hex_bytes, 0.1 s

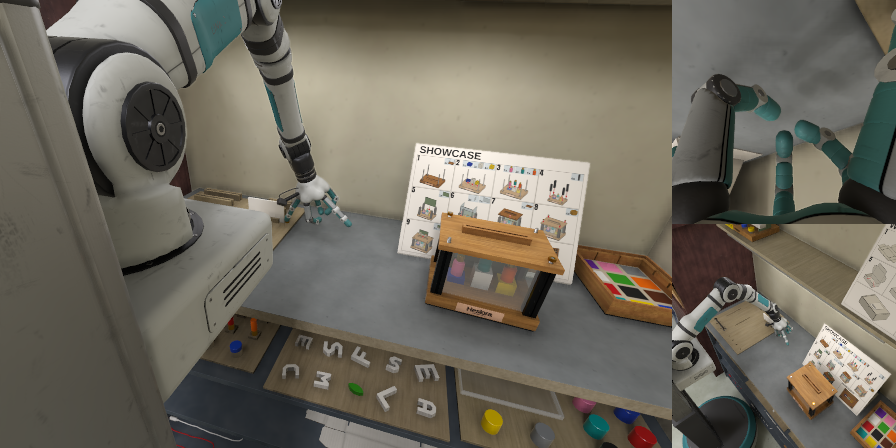R -17 442 892, 33 93 18, 39 -30 87, 22, tips 0 -19 133, 113 -36 129, 11 15 133, -11 16 133, -113 -36 129. Base. Camera 486, 3 46 89, 100 -6 0

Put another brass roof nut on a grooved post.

7DC7A67ED800800800DCA800800800800800800800800800800800800800800800800800800
